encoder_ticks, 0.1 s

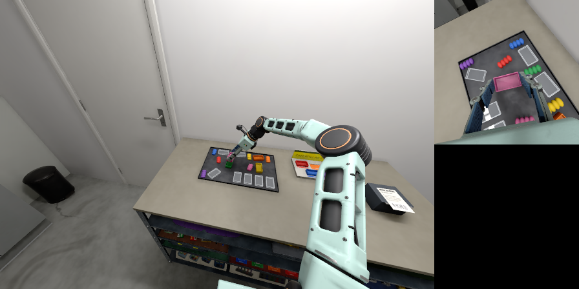R joints 23 62 51 72 -18 49 -63, 680 185 92, 13 51 -85, 97 -23 1, 67. Torso joints 365. Base. Camera 6 151 666, 79 15 -60, 18 -98 0
2307,2751,2629,2862,1848,2602,1328,67,365,0,0,2048

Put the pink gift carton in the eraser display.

2398,2718,2621,2933,1870,2553,1343,67,365,0,0,2048
